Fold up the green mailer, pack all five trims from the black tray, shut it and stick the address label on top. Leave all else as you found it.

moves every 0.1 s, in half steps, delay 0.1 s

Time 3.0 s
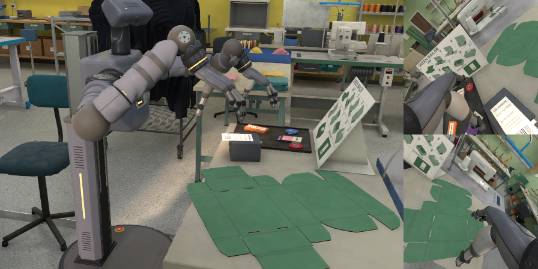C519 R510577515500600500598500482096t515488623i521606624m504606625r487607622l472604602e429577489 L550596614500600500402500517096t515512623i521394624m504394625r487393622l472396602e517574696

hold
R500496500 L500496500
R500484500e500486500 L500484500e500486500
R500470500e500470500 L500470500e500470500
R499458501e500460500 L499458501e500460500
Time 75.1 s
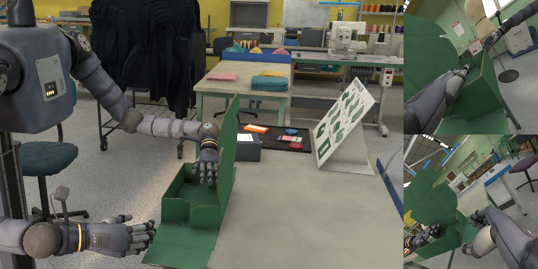C519 R460629460547521586588499452050t515515624i521580625m504580625r487580621l472581610e339618449 L500644533492588454490545589027t551395574i527360601m504347602r482355598l461378586e433614607

R455494480509524494500
R473498487506516497500 Ll499499499
Lt500500499
hold
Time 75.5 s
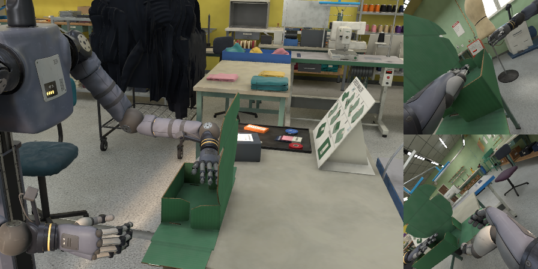C519 R450628455563514576577500436050t515515624i521579625m504580625r487580621l472581610e328615463 L500644533492588454490545589027t551395575i526359601m504347602r482355598l460376584e433614607

Lt501500500l500501501
R504502501 Lt503501500
R508498506499498501500
R525490523491496506500e506498477 Lt501500500
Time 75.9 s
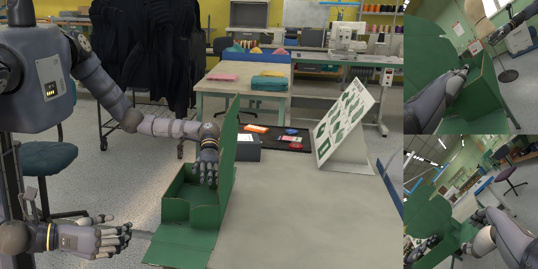C519 R450628455563514577577500437050t515515624i521579625m504580625r487580621l472581610e328616463 L500644533492588454490545589027t552395574i526359601m504347602r482355598l460377585e433614607

R541484541484494510500e513494442 Lt501500501
R549478553481492513500 Ll500501501
R552474558481490513500e545518475 Lt499500500
R559472563479488513500e570542526 Lt497499500
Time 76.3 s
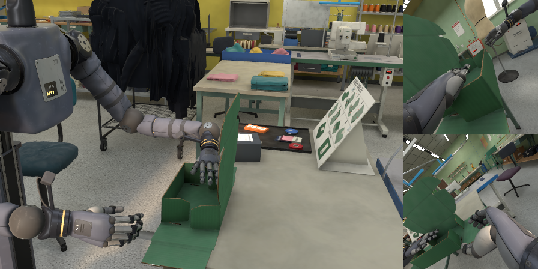C519 R457624463558525578580499440050t515515624i521579625m504580625r487580621l472581610e331615452 L500645533492588454490545589027t554395574i526359601m504347602r482355598l460377585e433614607

R566470570474488517500
R567468574473488518500
R569468573473488518500e619534510
R563476578477490517500e612520494 Lt498500500
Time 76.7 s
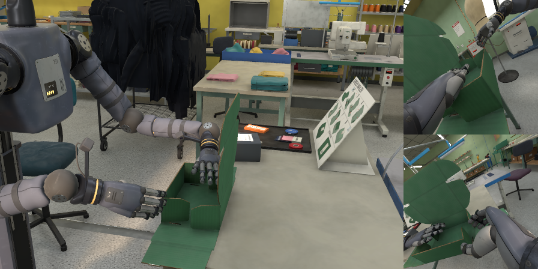C519 R469618479547545576586498449050t515515624i521579625m504580625r487580621l472581610e350625459 L500645533492588454490545589026t552395574i526359601m504347602r482355598l460377585e433614607

R553486585481494513500e595510494 Lt499500500
R540500589490496507500e569504502 Lt500501501
R529514587e545500500
R519530565499500501500e518500499
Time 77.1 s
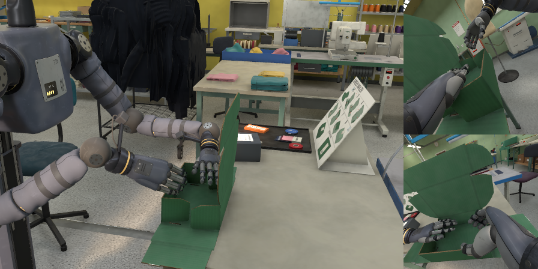C519 R480615497538558572588500453050t515515624i521579625m504580625r487580621l472581610e371627458 L500645533492588454490545589026t551394574i526359600m504347602r482355598l460377585e433614607

R511544534e494500503
R506540509
R501522493
R502508484
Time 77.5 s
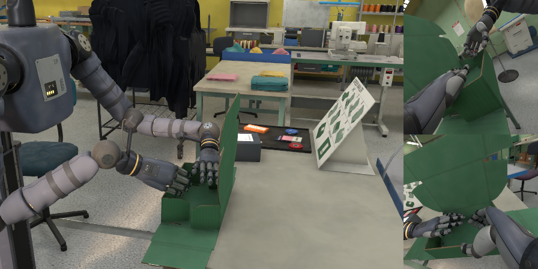C519 R482622506538559572588500453050t515515624i521579625m504580625r487580621l472581610e372627458 L500645533492588454490545589027t551395574i526359600m504347602r482355598l460377585e433614607

R502504482
R502498484
R504492490500500500500l500501500 Lt500500499
R503480483
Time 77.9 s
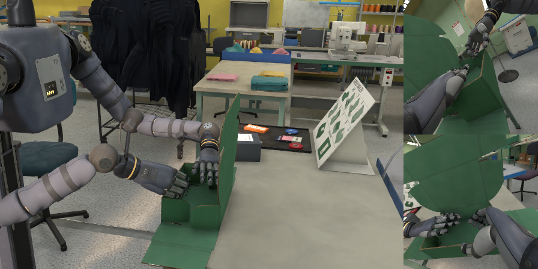C519 R481622503538559572589500454050t515515624i521579625m504580625r487580621l473581610e371627456 L500645533492588454490545589027t551395574i526359600m504347602r482355598l460377585e433614607

R499466470
R491470445503500500500 Lt502500501
R482486419506502497500 Lt504501501
R467508409513504493500 Lt501500501
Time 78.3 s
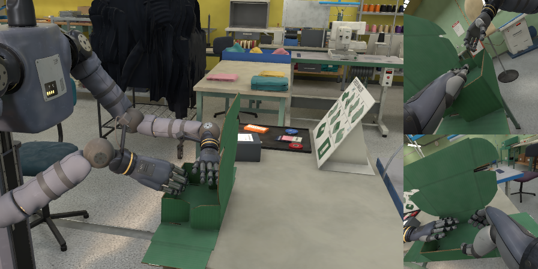C519 R479616496538558572588500453050t515515624i521579625m504580625r487580621l473582610e371625450 L500645533491588454490545589027t552395573i526359600m504347602r482355598l460377585e433614607

R454526410521508487500 Lt498500500
R447536415526510483500
R446538419528512483500
R447538420528512483500 Lt497499500
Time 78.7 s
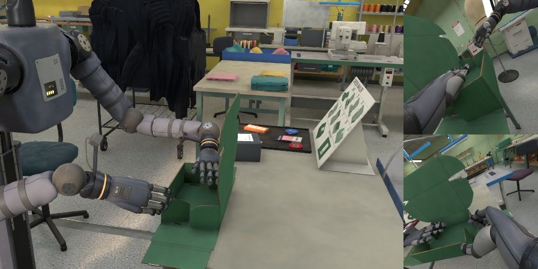C519 R469619476546544577586499449050t515515624i521579625m504580625r487580621l473582610e349616437 L500645533492588454490545589027t552395574i526359600m504347602r482355598l460377585e433614607

R450538423527512485500
R455536426523512486500e495380387
R462530436521510487500e512408421
R474520459516506490500e512448458 Lt499500501
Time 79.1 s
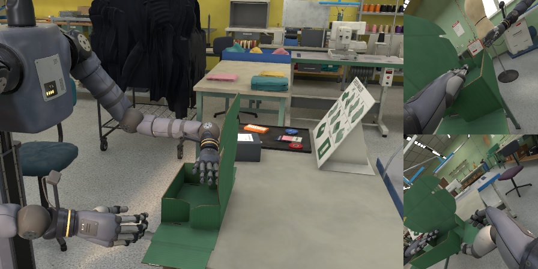C519 R457626459558522578581499441050t515515624i521579625m504580625r487580621l473582610e338592415 L500645533492588454490545589026t550394573i526359600m504347602r482355598l460377585e433614607

R489510483507502496500e504480484
hold
Lt500500501
Lt501501501
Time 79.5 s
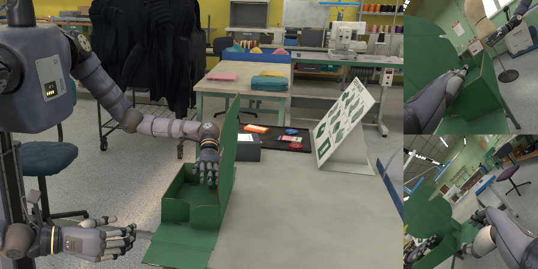C519 R453628454561514578579500439050t515515624i521579625m504580625r487580621l473582610e339585410 L499645533492588454490545589026t550394574i526359600m504347602r482355598l460377585e433614607

R504518499503502500500 Lt502502501
R501548496506504497500 Lt500501500
R501576496506504494500 Lt502501500i500500499
R504598501504504496500 Lt500499500
